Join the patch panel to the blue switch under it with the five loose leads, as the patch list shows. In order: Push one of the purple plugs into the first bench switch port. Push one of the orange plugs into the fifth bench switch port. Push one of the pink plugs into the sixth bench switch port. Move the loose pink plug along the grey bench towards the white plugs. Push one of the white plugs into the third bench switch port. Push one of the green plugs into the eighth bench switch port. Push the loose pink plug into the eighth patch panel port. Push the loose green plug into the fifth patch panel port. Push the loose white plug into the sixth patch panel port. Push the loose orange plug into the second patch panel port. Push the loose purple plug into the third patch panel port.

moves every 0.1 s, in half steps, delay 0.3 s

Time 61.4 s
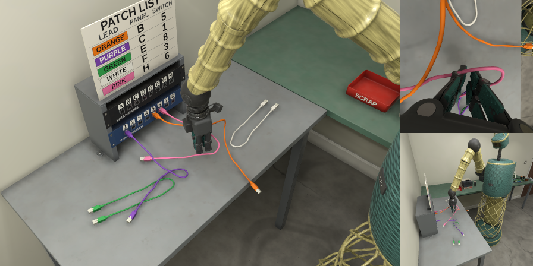C545 R496736473507600502534500406011e538574434

hold
hold
hold
hold
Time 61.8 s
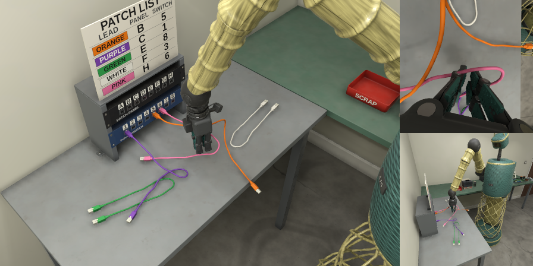C545 R496736473507600502534500406011e538574434

hold
hold
hold
hold
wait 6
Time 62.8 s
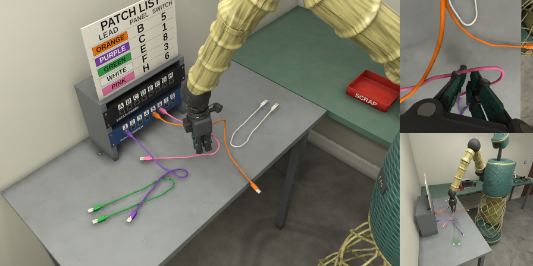C545 R496736473507600502534500406011e538574434

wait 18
R489498497
R474496498
R459496497
R451494497500496500500
R447494499500474500500
R451494497502450499500
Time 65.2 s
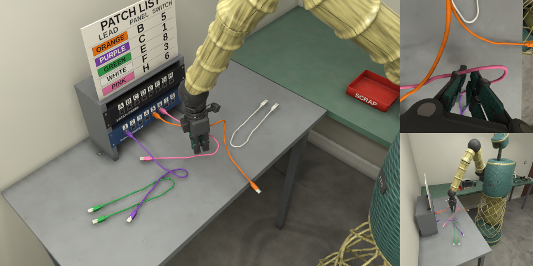C545 R493735473506600502534500406011e537575433

R468496498502434499500
R482498497502424499500
R493500498502422499500e507488540
R496500499502420499500
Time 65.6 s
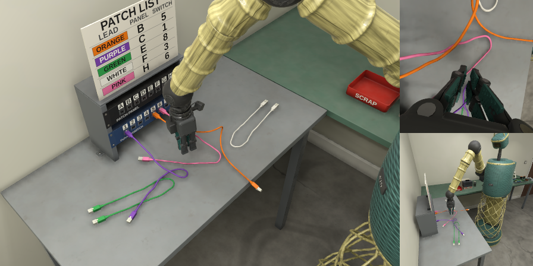C545 R483734472507600504551500414011e535578431

R496500499502420499500
R493498498502420499500
R493498498502422499500
R495500497503422501503
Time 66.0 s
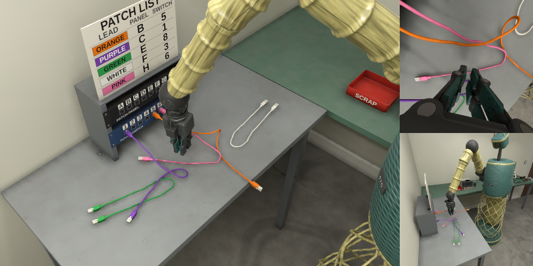C545 R480734472504600509590500457011e536576439

R494500500503422501500
R494500500503422501510
R496500499501422502500
R496500501501422502522
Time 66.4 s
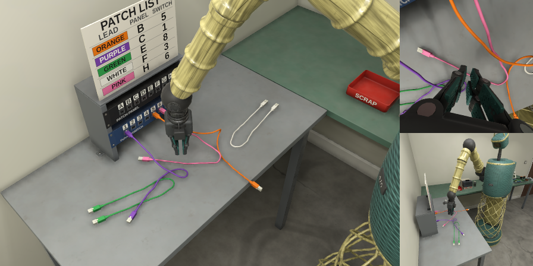C545 R479734472498599512599500516011e538574446

R494500502501422502500
R494500502501422502510
R494500500501430504500e514504575
R496500501501440504504
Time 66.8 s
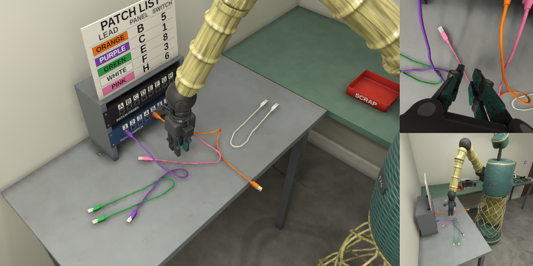C545 R477734472491599510572500569032e540572458

R496500499501452502500
R496500499500466500500
R496500499500482500500
hold
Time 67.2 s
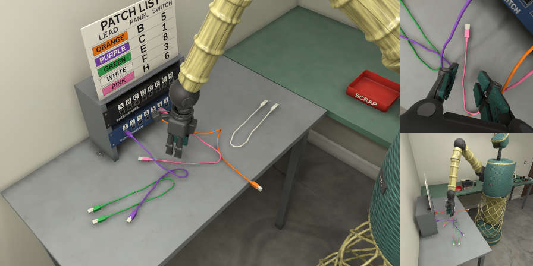C545 R476735472485599504527500596046e543573474

hold
hold
hold
R485508501499500498481
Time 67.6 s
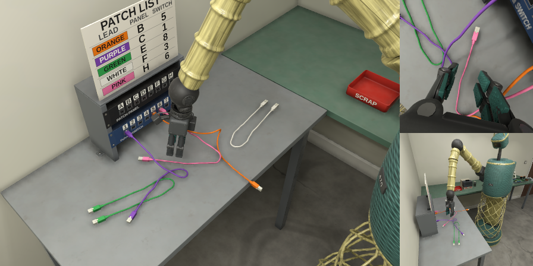C545 R475735472485599502511500599046e544574480

R469516502
R459520503499500496500
R461520504
R463518504499500496500
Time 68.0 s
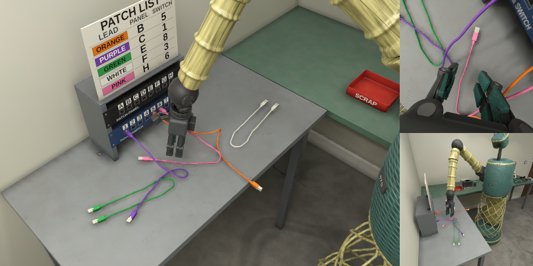C545 R474735472485599502511500599045e544575480

R465518501499500496500
R463518502501500496500
R463518502
R461518502499500498500
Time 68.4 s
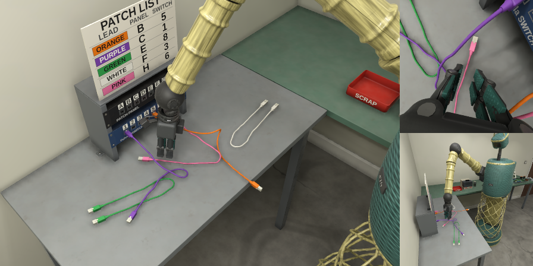C545 R466740473488599501511500599027e539583484

R465516503499500496500
R480512502
hold
hold
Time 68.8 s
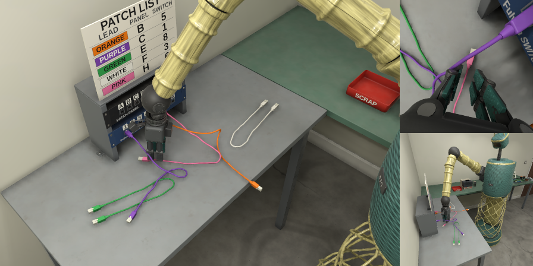C545 R457744474491600501511500599027e535591485

hold
hold
hold
hold
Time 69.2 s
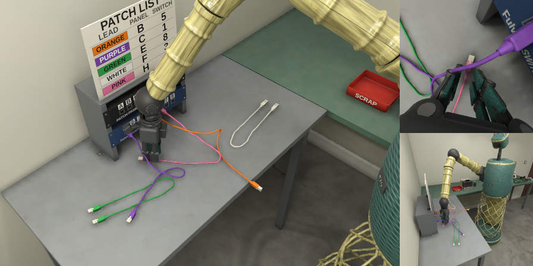C545 R455745474492600501511500599027e533594485

hold
R500502500
R500508500
R500510500
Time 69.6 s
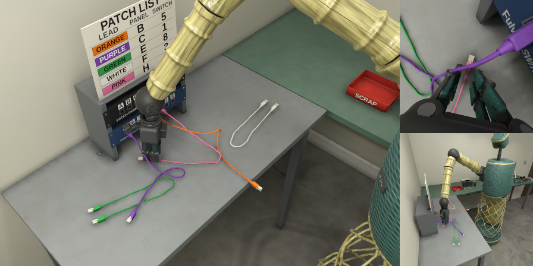C545 R455745474492600501511500599027e533594485

R499510498
R499508498
R500510500
R500510500
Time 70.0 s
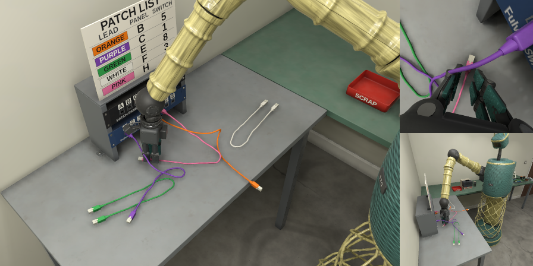C545 R455747474492600501511500599027e533595485

R502510499
R501508497
R499510498
R500510500
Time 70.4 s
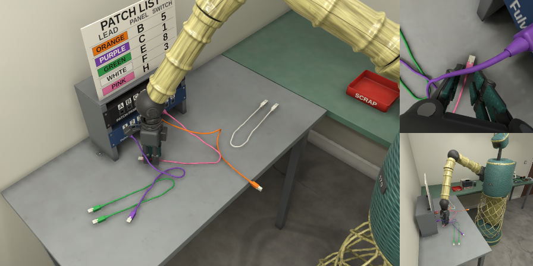C545 R454749474492600501511500599027e532597485

R500510500
R500500500
hold
hold
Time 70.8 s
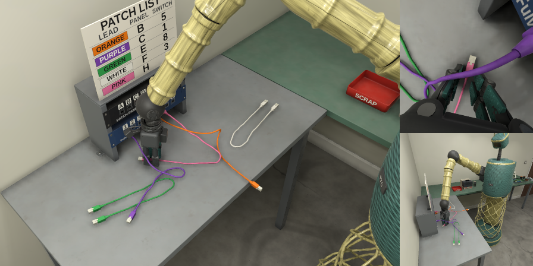C545 R454750474492600501511500599027e531598485

hold
hold
hold
R502500499500500500473
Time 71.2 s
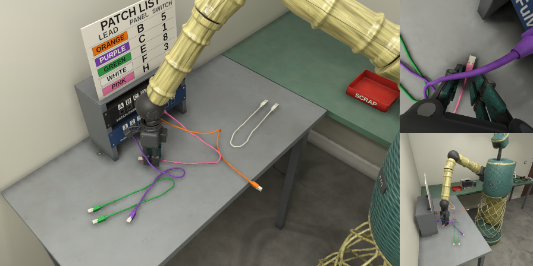C545 R454750474492600501511500599027e531598485

hold
hold
hold
hold
hold
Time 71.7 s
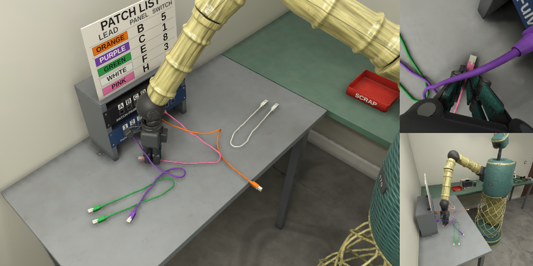C545 R455751474492600501511500599013e531598485

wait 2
R518490498
R539480498
R563476498
R578474502
R576452507
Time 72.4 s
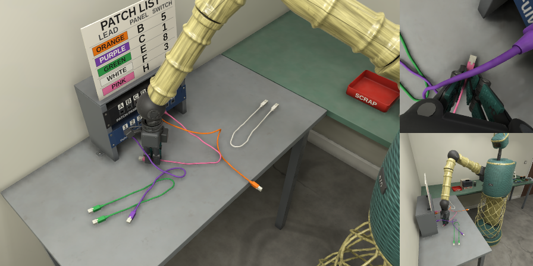C545 R456750474492600501511500599012e532596485

R563424511
R545406515499506498500
R532402521499514498500e567428518
R525414530499528498500e559438508
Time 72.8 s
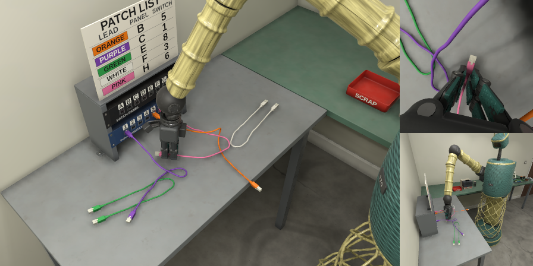C545 R471743475491600501511500599012e539584484

R525434536499544498500e545448489
R526458536501554497500e528458476
R530476534502558499500
R528488535502558499500
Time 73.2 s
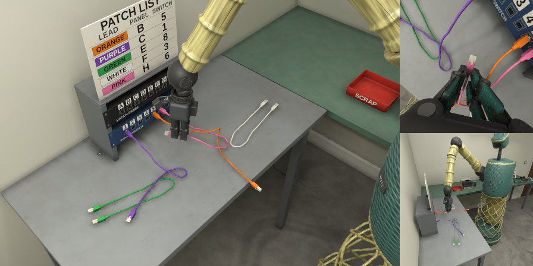C545 R479723479492600501522501598012e553568486

R528494535499556498500
R528498535499556498500
R529500537500556500500
R527504537502558499500
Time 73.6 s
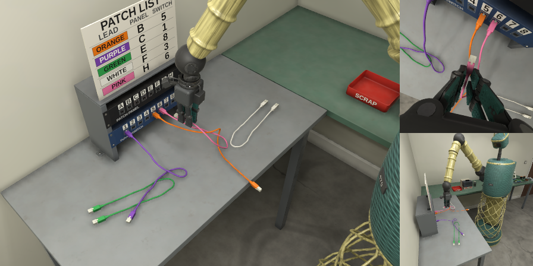C545 R486717487493600505560501580012e557560480

R527508537501558497500
R527512537501556497500
R527516537500556500500
R525518538500556500500
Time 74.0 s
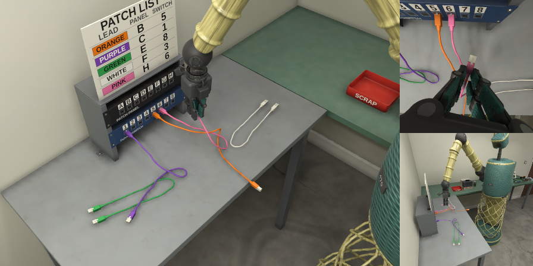C545 R492717495496600507588501547012e557559475

R525522538500558500500e484516497
R526526540502556499500e482520502
R529532543502554499500e478524505
R537542549500550500500e477530518
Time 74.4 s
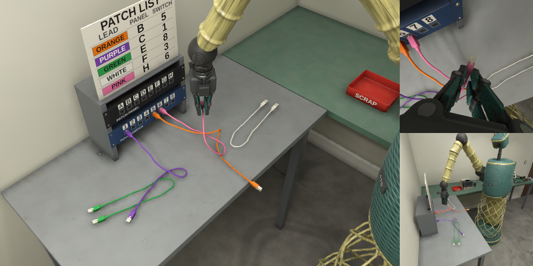C545 R498720504499600507600501505012e554560472

R547556554500542500500e478538535
R552566556500526500500e484542554
R553572552e487546563
R539566536e488544552
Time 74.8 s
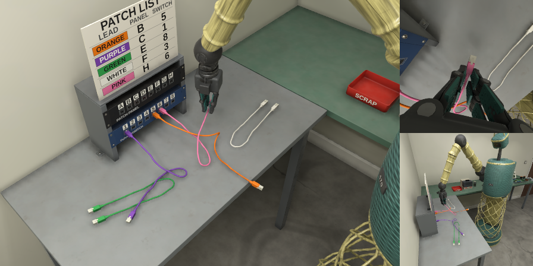C545 R504728513502600507594500465012e550566474

R523558518e485542537
R508544506502500499500e481534519
R502532499e485526511
R499518498
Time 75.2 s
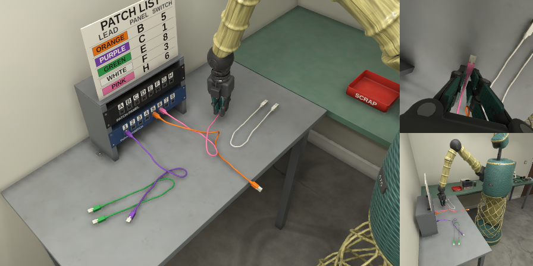C545 R514743524503600506589500454012e547575487

R502506499500500500515
hold
hold
hold
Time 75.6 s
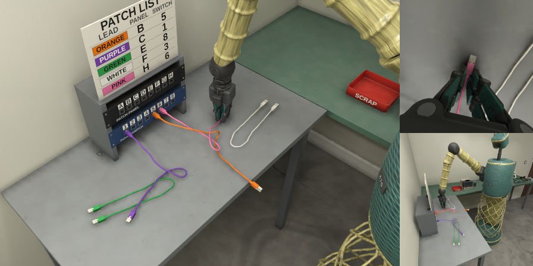C545 R515751525503600507589500454012e543581490

R500496500
R500484500
R499468498500500500517
R499446498
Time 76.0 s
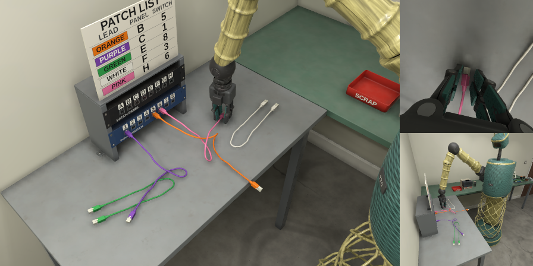C545 R515750525503600507589500454028e544581490

R499430498500500500533
R501434497
R500450500
R500474500
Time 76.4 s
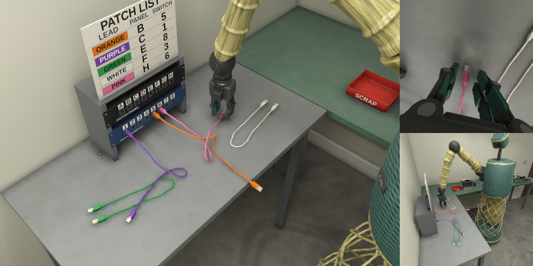C545 R515744525503600507589500454045e547576488

hold
hold
R500500500
hold
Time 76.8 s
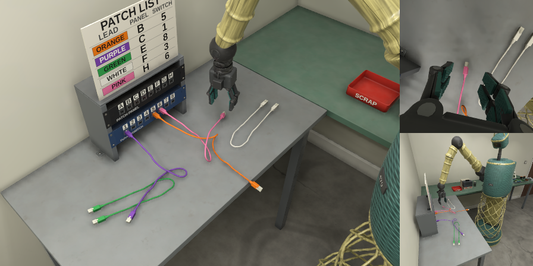C545 R515733525503600507589500454065e552568484

hold
R502500499
R506500500e505498509
R513500500499502498500e512498517
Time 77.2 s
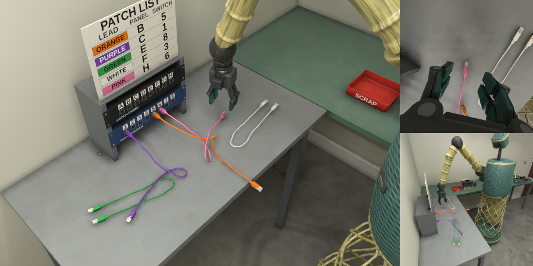C545 R515733525503600507589500454065e552568484

R519502500497502497500e514498525
R526502502496502495500e518498530
R532502502496504493500e523498539
R537504503496506493500e530500545
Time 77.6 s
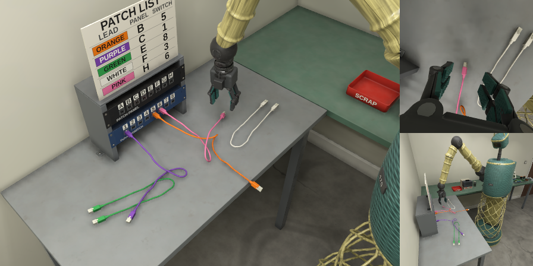C545 R517733525504600506588499453065e553568486

R540504506496506493500e533500550
R544504505495504491500e537502555
R546504504497504491500e540502558
R548506505499504490500e545506561
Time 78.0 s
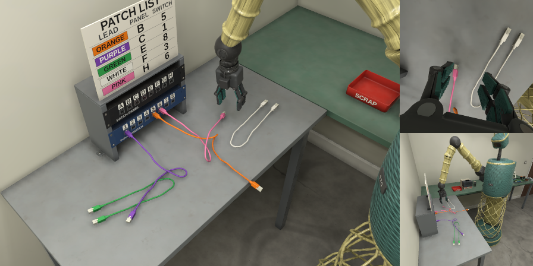C545 R524734526509600503587494451065e558567494

R547506510499504492500e548508564
R546508510500506494500e551510565
R544508511502504493500e553514565
R539508510504504494500e554516562
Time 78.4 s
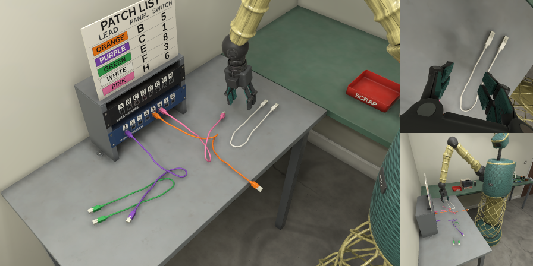C545 R533735527515599500585487448065e567568506

R533508512505504496500e554518562
R530510513506504498500e555522560
R526512515506502500500e554524556
R521510514508502504500e553524552
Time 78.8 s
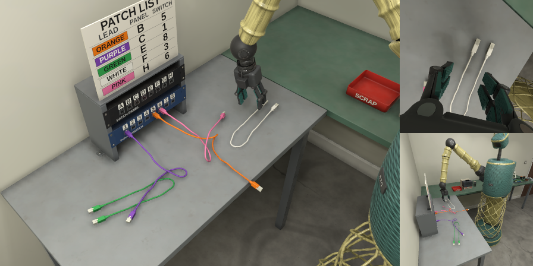C545 R543737530520598501582484445065e578570521

R515508512510504505500e549522547
R510508511510504505500e543526543
R506508511508502506500e539524536
R503508509506502506500e536522532
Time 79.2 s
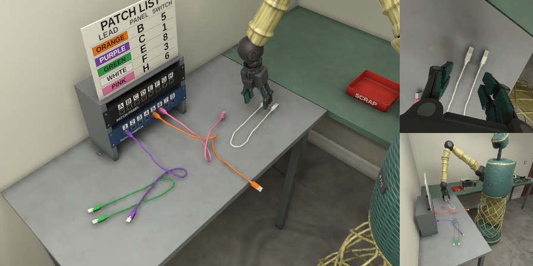C545 R549740534520598506581487443065e590575533

R501506508506502506500e532520527
R500504506506502506500e526518521
R499502503506502504500e520514517
R499502503503502503500
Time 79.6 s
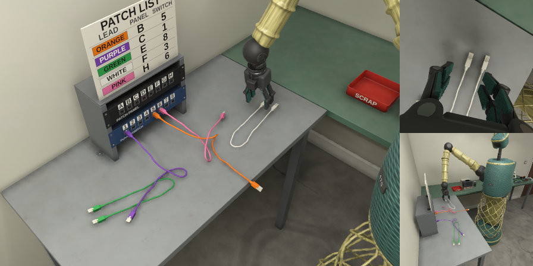C545 R550742536516598511580494440065e600581542

Re506506506
hold
hold
hold
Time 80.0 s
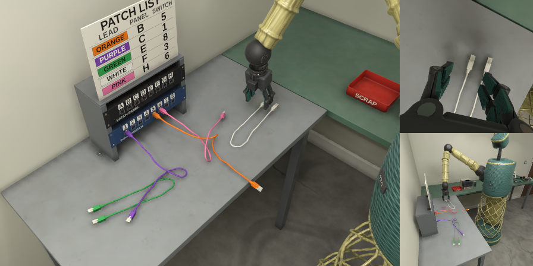C545 R550743538512598515579499439065e604584545

hold
R501498497
hold
R499498498
hold
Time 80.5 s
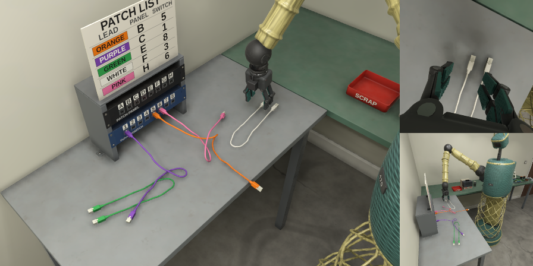C545 R550743538512598515579500439065e604584546

hold
R499500498501500502460
R501502497499502503460
R503506497497502503462
R503510497496502506500
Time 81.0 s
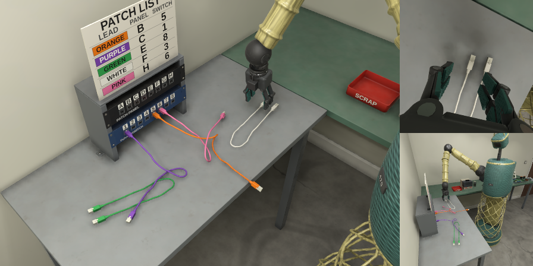C545 R550743538512598515579500439065e604584546

R503510495496502506500e522516516
R503508495e515514514
R501508497498500501500e502508506
R499510498
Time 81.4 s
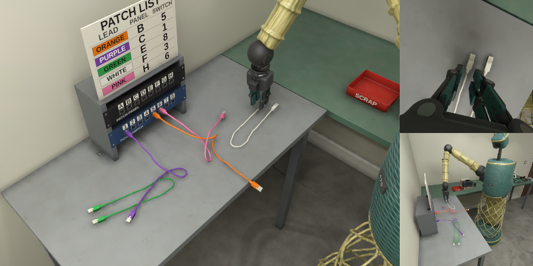C545 R551744537509599512578501437024e606585547

R499510498
R499508498
R500508500
R502510499
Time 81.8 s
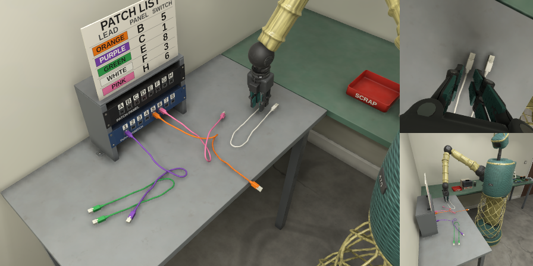C545 R551747537508599511578500437024e607587549

R501510497
R499508498
R500508500
R502510499
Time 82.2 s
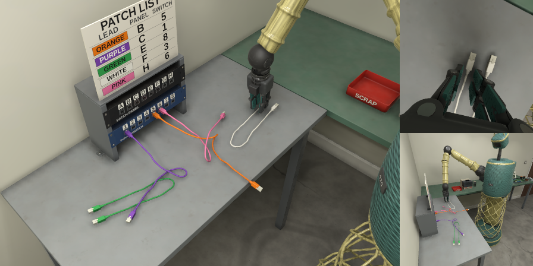C545 R551749537508599511578500437024e606589549

R501510497
R499500498
hold
hold
